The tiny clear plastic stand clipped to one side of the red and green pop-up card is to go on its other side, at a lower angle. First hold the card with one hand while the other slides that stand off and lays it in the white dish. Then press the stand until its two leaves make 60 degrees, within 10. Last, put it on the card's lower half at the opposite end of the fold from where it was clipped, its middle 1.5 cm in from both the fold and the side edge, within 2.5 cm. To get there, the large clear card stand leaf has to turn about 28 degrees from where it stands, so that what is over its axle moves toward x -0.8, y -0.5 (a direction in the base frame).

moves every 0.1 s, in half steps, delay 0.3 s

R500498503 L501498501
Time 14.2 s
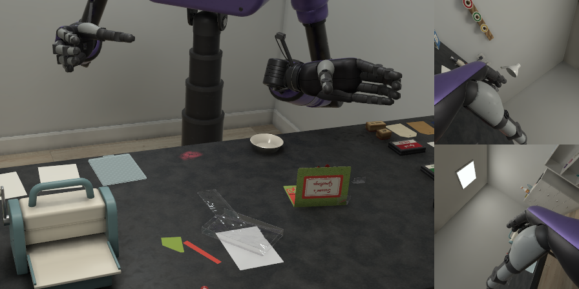C526 R420650734572484433431491428168t526482716i537682718m507683719r478684713l451681680e369717916 L607655686521489403403512478168t526518716i537318718m507317719r478316713l451319680e614720841

hold
Ri501500500m501500500r500482502l500496502
Ri503500500m502500500r501428488l503461511
Ri504500500m503500500r503397448l510407492
Rm503500500r504413407l513394444
R501498501r504461420l509433421
Rl502482438
Rl500501476
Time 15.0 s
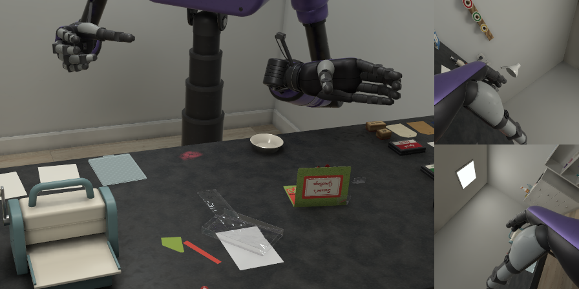C526 R420650734573484433431491428168t526482716i540682718m509683719r479590680l457608685e369717916 L607655686521489403403512478168t526518716i537318718m507317719r478316713l451319680e614721841

Rr500500496l500503492
Rl501501495 Li499500500m500503500
Rl501500497 Li496500500m500534497r500518502l500504502
Rl501500498 Li493500499m501577474r501572489l503539511
Li492500499m503594433r503603448l510593492
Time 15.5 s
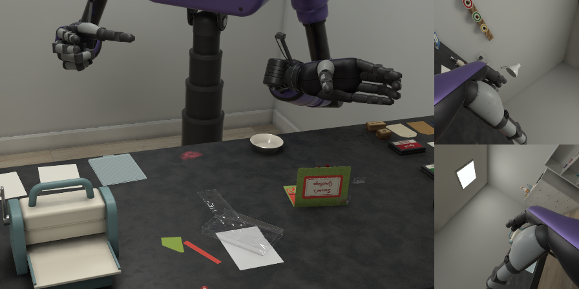C526 R420650734572484433431491428168t526481716i541682718m511683719r483570616l462568608e369717916 L607655686521489403403512478168t526518716i537318718m507317719r478316713l451319680e614721841

Li494499499m503567425r504587407l513606444
Lm503528447r504539419l509567421
Ll502518438
Lm501502489l500499476
Lm500500492r500500497l500497492
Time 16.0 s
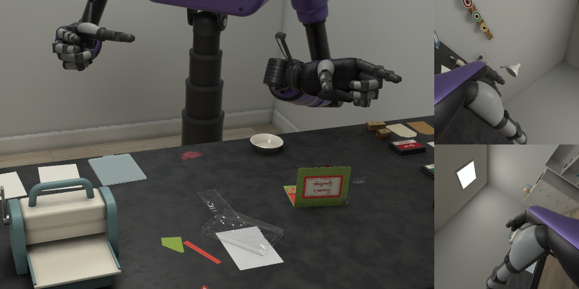C526 R420650734572484433431491428168t526481716i541682718m511683719r483570615l463568605e369717916 L607655686520490403403511479123t526519716i527317717m510421647r482429640l462429650e615720841

Ll501499495
Ll501500497
Ll501500498
hold
hold
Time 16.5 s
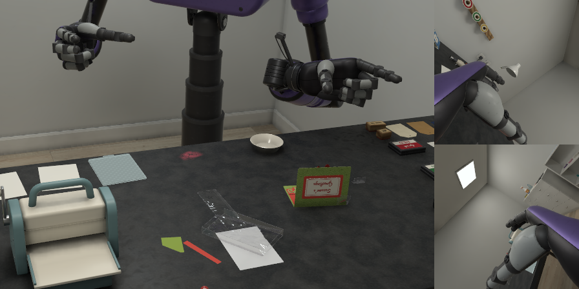C526 R420650734572484433431491428168t526481716i541682718m511683719r483570615l463568605e369717916 L607655686521489403403512478122t526519716i527317717m511424630r483430616l462432606e614721841

hold
hold
hold
hold
hold
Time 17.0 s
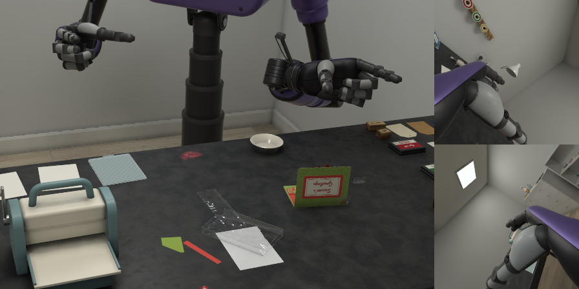C526 R420650734572484433431491428168t526481716i541682718m511683719r483570615l463568605e369717916 L607655686521489403403512478122t526519716i527317717m511424630r483430616l463432605e614721841

R511502494501500501500t500505502i501491501m500494500 L498502496499506501500t500495501i499513502
R523504483502498504500t500512502i501485501m500488500 L495506485499514501500t500488501i499519502
R537508474503498506500t500511501i500486500m500488500 L495510473497524500500t500488501i500517501
R545512466506496508500t500513500i500489500m500488500 L493512466496530499500t500487500i500513500
R560516455507496510500t500510500i500488500m500488500 L490510461494540497500t500487500i500513500
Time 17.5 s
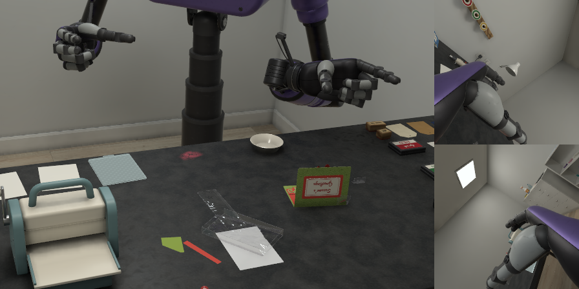C526 R421650733573485433431491428167t527484717i541676719m511680719r483570615l463568605e369717915 L606655685518489402402511481115t527516717i526326719m511424630r483430616l463432605e615720841

R571518443509494514500t500511500i500487500m500488500e497504402 L488512454494548495500t500487500i500513500
R580522440511494515500t500512500i500488500m500488500e496500395 L490510452494550492500t500487500i500513500
R577518440511494515500t500511500i500488500m500488500e496496395 L491506454494548489500t500487500i500513500
R574520443512494514500t500511500i500488500m500488500e500494397 L491500459495544487500t500488500i500513500
R575518442511494515500t500510500i500488500m500488500e501490395 L496498461495540485500t500489500i500512500
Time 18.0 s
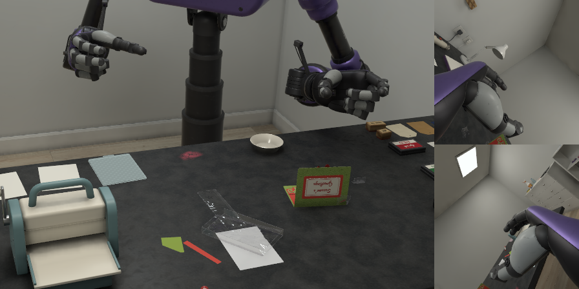C526 R436655721576495436435489424127t527504718i541654719m511659719r483570615l463568605e372720900 L601658673483483403402513515081t527494718i526350719m511424630r483430616l463432605e639709845

R577516440511494515500t500510500i500488500m500488500e506486394 L496498461496538483500t500489500i500512500
R577514440511496515500t500510500i500488500m500488500e508482391 L495498458496536483500t500489500i500512500
R577510440511496515500t500510500i500488500m500488500e510476389 L495496458496534480500t500490500i500512500e562436432
R578508439512494516500t500510500i500488500m500488500e515472386 L497496459498532479500t500490500i500511500e563428422
R578504436512494516500t500510500i500488500m500488500e517466385 L498496458500528476500t500490500i500512500e557426417
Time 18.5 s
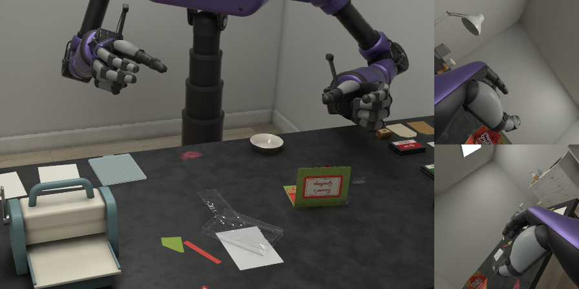C526 R457661704579509440441489420091t527520718i541635719m511640719r483570615l463568605e376719876 L594658662443481420419527551053t527476718i526369719m511424630r483430616l463432605e667688841

R578504436512494516500t500510500i500488500m500488500 L498500455502526472500t500490500i500512500e546432417
R577502437511494518500t500511500i500488500m500488500 L500502453504524469500t499488500i500512500e536436419
R577500440511494518500t500511500i500488500m500488500 L504506452509522467500t500487500i500506500e534430422
R573500445511494518500t500511500i500494500m500488500 L508508453514514464500t500487500i501506500e527432430
R569500446512496519500t500512500i500496500m500495500 L509512454518508460500t500489500i501504500m499500500e524428435
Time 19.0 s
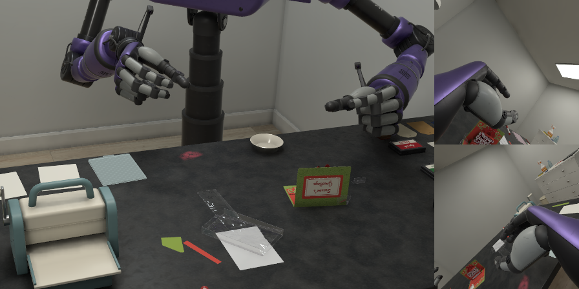C526 R478665687580525446447489416056t527536718i541616720m511621719r483570615l463568605e381713849 L590658651419494442446543572028t527460718i527387720m511424630r483430616l463432605e684667825

R567500448511496518500t500512500m500495500 L510516460522502458500t500500499i501504499l500500499e511456453
R565500451511496515500t500502499i500497499m500498499l500500499 L511518464525496461500t500493498i501511497m499500497r500499496l500500497
R555504458509496514500t500507497i499495498m500493498r500501497l500500496e511436420 L513518474524492465500t500497500i499500500m500500501r500500499l500500499
R547506464508498512500t500501500i500499500m500499500r500500501l500500499e487428423 L515516484521492471500t500498501i500498501m500500501r500500501e457604490
R541508464506498511500t500508499i500498500m500498500r500500498l501500498e480424427 L518516487520490475500t500499501e455600481
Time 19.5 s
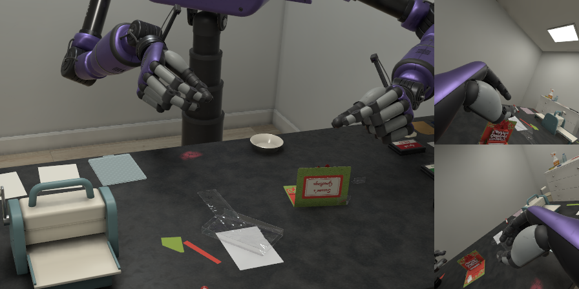C526 R497667672579542455454490412027t527554718i542606720m511608719r483570615l463568605e389700824 L590665639416530455471545585010t526446717i529396719m510424630r483430616l463432604e694642809

R545514463505496510500t501512498i499496499m500497499r500501495l501501496e481416426 L519516482520486478500t500498499i501503499m499500499r500500501l501500500e457580464
R546522458505498510500t499499501i500502501m500501501r500500501l501500501e486410427 L512516481522486476500t500499500i500499500m499500500l501500501e461556445
R541530459506498508500t499497502i500504501e493412434 L509518481523486478500t500499500
R535534462t499494502r500500504l500500503e496420442 L508516483522486479500t500500501
R530538468502500504500r500500501l500500501e499426450 L508518486523488481500
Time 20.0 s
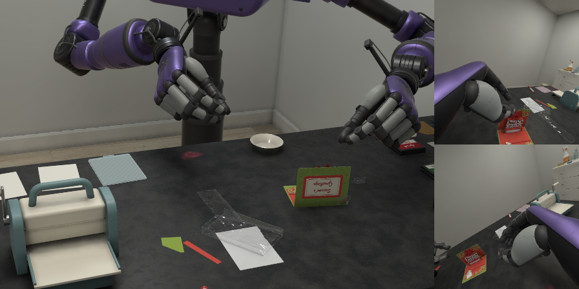C526 R509670663576551460458491409016t527561716i541602719m511604718r483571612l463569601e388683805 L593672634428557460475532591005t526442717i529397719m510424630r483430616l462432604e689655807

R524538471502500504500l500500501e507434457 L507516487522490482500
R522534474e513446466 L505514488521492484500
R519532479e516454471 L505514491518492487500
R516526485500502503500e516458474 L505510494515494489500
R511518488e515462478 L504508498511496491500
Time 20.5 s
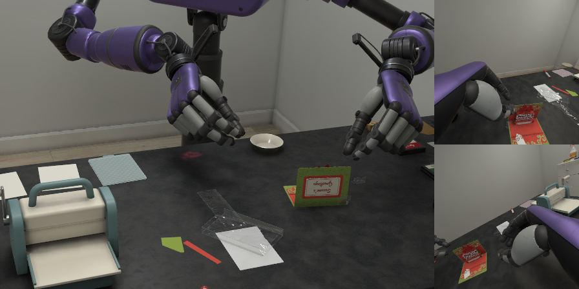C526 R519682652575556463461492408021t526558718i541606720m511605720r483570615l462568604e388664791 L596679629445578469467514593004t526441718i529397719m509424630r483430616l463432605e687651793

R507514493e515468481 L501504501508496494500e496448448
R505510494e514476485 L501502501505498494500m499500500
Re511486491
hold
Li501499500
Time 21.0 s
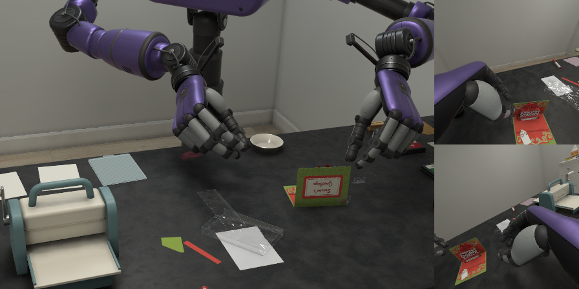C526 R523688647574556463460492409021t526558718i541606720m511605720r483570615l462568604e390654786 L598683627453585476463505593004t526441718i529397719m509424630r483430616l463432605e688639782

R500500503501500501500
hold
Li501498501
hold
hold
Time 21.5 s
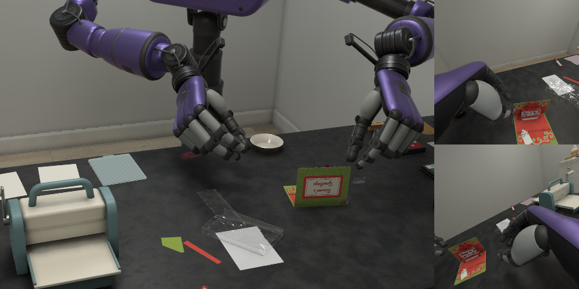C526 R523689647574557463460492409021t526558718i541606720m511605720r483570615l462568604e390653785 L598683627454586476463506593004t526441718i530397719m509423631r483430616l463432605e688637781

R500496506 L499496507
L498496509
hold
R502498504
hold
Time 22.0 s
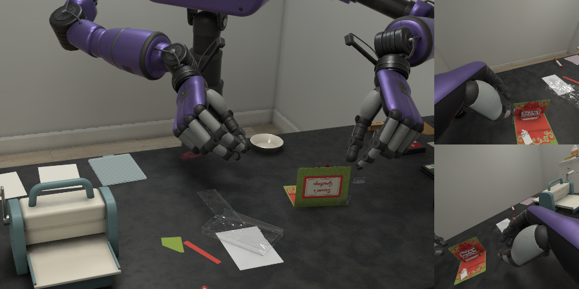C526 R523688647574557463460492409021t526558718i541606720m511605720r483570615l462568604e390653785 L598683627454586476463506593005t526441718i531395720m509423631r483430616l463432605e688637781

hold
L493502505501498501500
L486512503504494504500i499500500e488480459
L483518501506492503500e484488455
L486518501506492503500e483492457
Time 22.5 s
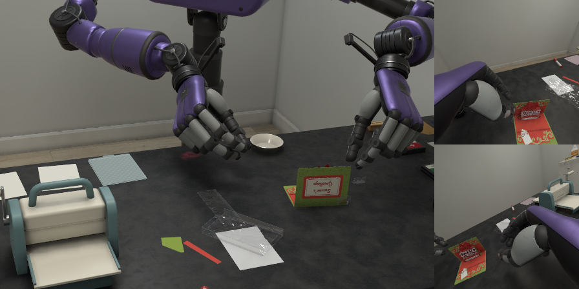C526 R523688647574557463460492409021t526558718i541606720m511605720r483570615l462568604e390653785 L598683628454586476463506593005t526441718i531396720m509423631r483430616l463432605e688637781

L490514499503494503500e483498462
L493514502e482508470
L493514502e482518475
L493512502e481524477
L496512502e481526477
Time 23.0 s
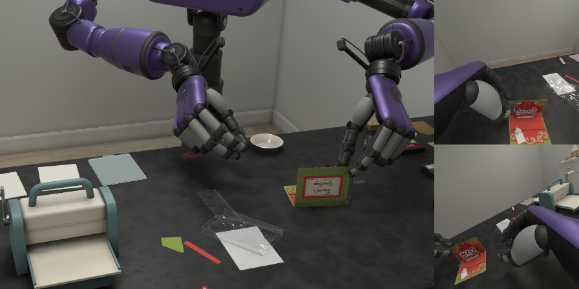C526 R523688647574557463460492409021t526558718i541606720m511605720r483570615l462568604e390653785 L593688626454586478457500590005t526441718i531396720m509423631r483430616l463432605e686634776

L499512501
L500508503
hold
L506498505
Lt500499500i499501500
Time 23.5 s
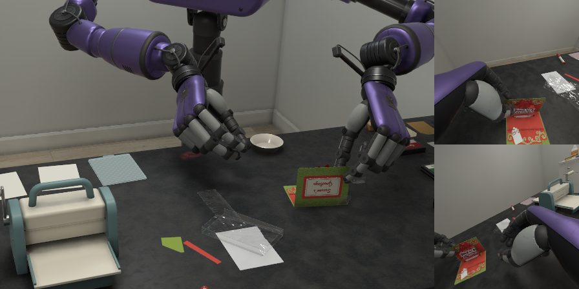C526 R523688647574557463460492409021t526558718i541606720m511605720r483570615l462568604e390653785 L590692625453586478457500590005t526441718i531396720m509423631r483430616l463432605e685635774

Lt500495500i500505500
hold
Lt500495500i500505500
Lt500495500i500505500
Lt500495500i500505500
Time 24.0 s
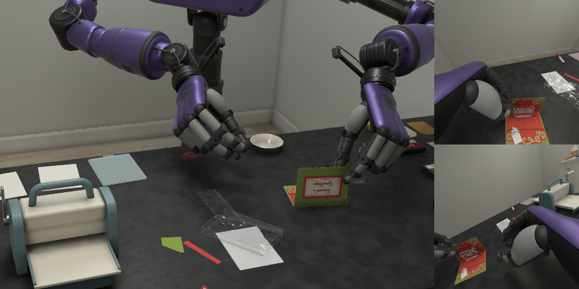C526 R523688647574557463460492409021t526558718i541606720m511605720r483570615l462568604e390653785 L590692625453586478457500590001t527438718i530398720m509424630r483430616l463432605e685635774

Lt500495500i500506500m501500500
Lt500495500i500505500
Lt500498499i500503499m501500499
Lt501492497i501509496m501500496r500500497l500500497
Lt501485495i502515494m501501494r500500495l501499495
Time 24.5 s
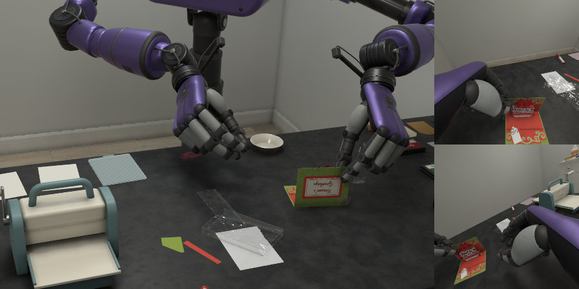C526 R523688647574557463460492409021t526558718i541606720m511605720r483570615l462568604e390653785 L590692625453586478457500590000t527431718i530406720m509424630r483430616l463432605e685635774

L503498506t501482494i502517493m501501494r500500495
L500498506500502500500m500500494r500500495l502499496
L492498509500506500500i501517494m501500494r500499495l501499496
L485498511500512500500m501500495r500499495l501499496
L476498514500516500500m501500495r500499495l500499496
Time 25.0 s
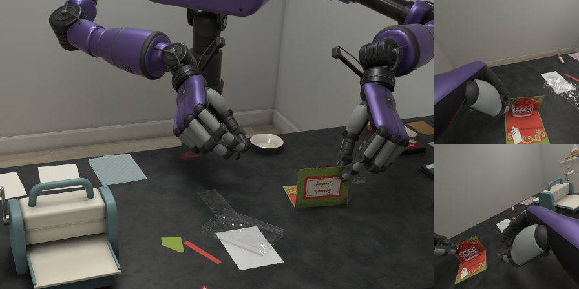C526 R523688647574557463460492409021t526558718i541606720m511605720r483570615l462568604e390653785 L590692625453586478457500591000t527428717i531408719m511424624r483430611l463431600e685636774

L471496514497518500500m500500495r499499495l500499496
L462496514497520500500m500500495r499499495l500499496e479524475
L455496516499522501500m500499495r499499495l500499496e476526473
L454496517499524501500
L450498519497524503500m500498497r500498498l500499498
